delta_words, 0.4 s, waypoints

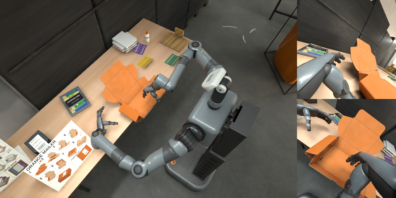R -25 1197 722, 16 96 -21, -79 26 56, 96, tips 17 -15 120, 29 108 122, 6 109 123, -18 109 120. L -318 1254 621, 61 41 68, 68 17 -71, 96, tips 17 27 115, 31 -122 113, 6 -123 114, -20 -123 111. Base. Camera 2237, -3 86 51, 100 4 0

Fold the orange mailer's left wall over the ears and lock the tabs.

R right 3 down 78 near 23 tipaway 2 ccw 1 tipright 4t500503501i500498501m500498500r500498501 L left 26 down 22 away 13 tipaway 2 ccw 10 tipright 11t500506494i500495497m500496497r500497497 B500500500
